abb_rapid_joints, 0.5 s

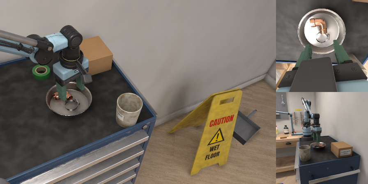R joints -9 11 127 -1 90 -96, 344 53 1050, 0 -1 -100, 97 26 0, 63. Camera 75 -550 1784, 46 51 -73, 83 -53 16
MoveAbsJ [-9.1,11.1,127.2,-0.6,90.0,-96.0], vmax, fine, tool0;
g_MoveTo 62.5;

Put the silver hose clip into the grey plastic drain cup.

MoveAbsJ [-8.4,14.4,131.5,0.0,90.1,-97.8], vmax, fine, tool0;
